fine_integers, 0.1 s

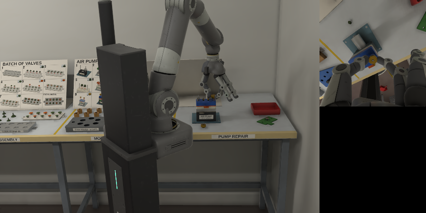R 490 175 940, 0 -1 -100, 28 -96 1, 18, tips 0 -22 175, 30 110 169, 0 20 177, -30 112 167. Base. Camera -697 -1168 1521, 51 79 -33, 83 -56 -5
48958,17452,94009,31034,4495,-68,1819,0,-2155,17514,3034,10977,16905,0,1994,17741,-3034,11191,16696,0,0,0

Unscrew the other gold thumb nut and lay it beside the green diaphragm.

48965,17457,94085,29425,10999,-139,349,0,1029,15871,3034,10789,17046,0,-2656,14964,-3034,10383,17194,17,0,-1
